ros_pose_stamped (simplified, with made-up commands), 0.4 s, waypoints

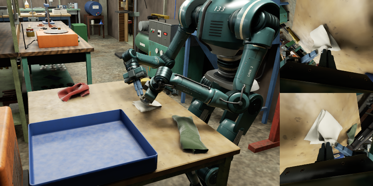R 411 -94 59, -1 67 -74, -71 52 48, 3. L 410 -13 59, 0 -67 -74, 71 52 -47, 3. Base. Camera 873 958 518, -37 -85 -37, -92 40 2
right_pose: {position: {x: 0.4110, y: -0.0943, z: 0.0587}, orientation: {x: -0.361, y: 0.861, z: 0.333, w: 0.134}}
right_gripper: {position: 0.0029}
left_pose: {position: {x: 0.4103, y: -0.0127, z: 0.0590}, orientation: {x: 0.359, y: 0.861, z: -0.332, w: 0.137}}
left_gripper: {position: 0.0027}
base: {forward: 0.0000, left: 0.0000, turn_left: 0.000}

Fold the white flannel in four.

right_pose: {position: {x: 0.4184, y: -0.0946, z: 0.0518}, orientation: {x: -0.355, y: 0.864, z: 0.338, w: 0.118}}
right_gripper: {position: 0.0037}
left_pose: {position: {x: 0.4163, y: -0.0121, z: 0.0517}, orientation: {x: 0.353, y: 0.865, z: -0.336, w: 0.119}}
left_gripper: {position: 0.0030}
base: {forward: 0.0002, left: 0.0000, turn_left: 0.000}
